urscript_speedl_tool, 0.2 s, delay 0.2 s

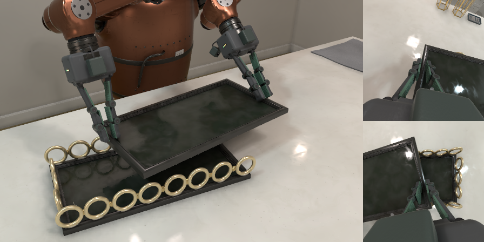R -165 452 695, 23 93 -30, -80 0 -60, 15. L 217 453 890, 42 72 -55, -80 1 -60, 15. Camera 582, 0 52 85, 100 0 0

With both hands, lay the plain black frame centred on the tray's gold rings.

speedl(in_tool([-0.056, 0.179, -0.003, -0.12, 0.00, 0.31]), a=5) # right
rq_move(253) # right
speedl(in_tool([0.046, 0.208, 0.075, -0.24, 0.03, 0.23]), a=5) # left
rq_move(255) # left
